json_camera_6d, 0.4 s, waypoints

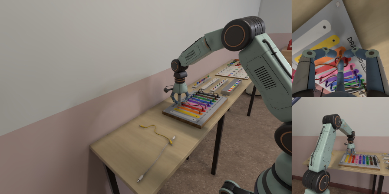R 213 47 929, 10 90 42, 25 -43 87, 21, tips 0 -19 133, 16 9 133, -16 9 133. Base. Camera 495, -9 -90 -42
{"arm": {"position": [0.213, 0.047, 0.929], "rotation": [-0.964, -0.022, 0.265, 0.248, -0.433, 0.867], "gripper": 0.021, "thumb": [0.000, -0.019, 0.133], "index": [0.016, 0.009, 0.133], "middle": [-0.016, 0.009, 0.133]}, "base": [0.000, 0.000, 0.000]}

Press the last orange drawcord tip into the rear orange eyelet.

{"arm": {"position": [0.212, 0.046, 0.930], "rotation": [-0.965, -0.019, 0.263, 0.245, -0.433, 0.868], "gripper": 0.011, "thumb": [0.000, -0.014, 0.133], "index": [0.011, 0.007, 0.133], "middle": [-0.011, 0.006, 0.133]}, "base": [0.000, 0.000, 0.000]}
